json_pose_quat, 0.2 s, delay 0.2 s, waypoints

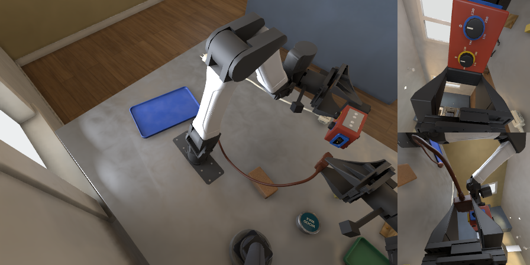R 237 33 168, 11 99 -4, 9 3 100, 35. L 398 91 192, 29 -96 2, 1 -2 -100, 61. Camera -119 55 631, 32 42 -85, 80 -60 0
{"right": {"position": [0.237, 0.033, 0.168], "rotation": [0.011, 0.071, 0.719, 0.691], "gripper": 0.035}, "left": {"position": [0.398, 0.091, 0.192], "rotation": [0.104, -0.101, 0.693, -0.706], "gripper": 0.061}}

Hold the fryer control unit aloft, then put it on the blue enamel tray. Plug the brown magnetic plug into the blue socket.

{"right": {"position": [0.229, 0.022, 0.173], "rotation": [0.018, 0.039, 0.698, 0.715], "gripper": 0.025}, "left": {"position": [0.382, 0.079, 0.178], "rotation": [0.093, -0.094, 0.699, -0.703], "gripper": 0.051}}
